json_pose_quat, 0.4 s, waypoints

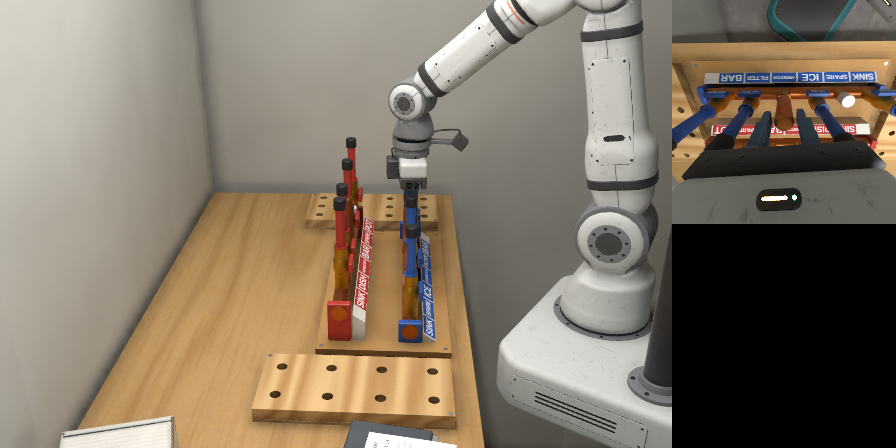R 423 49 154, 0 0 -100, -60 80 0, 35. Base. Camera -246 1136 749, 55 -71 -43, -80 -61 -2
{"arm": {"position": [0.423, 0.049, 0.154], "rotation": [0.001, -0.317, 0.949, 0.001], "gripper": 0.035}, "base": [0.000, 0.000, 0.000]}

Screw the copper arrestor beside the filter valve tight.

{"arm": {"rotation": [0.001, -0.701, 0.713, 0.001]}}
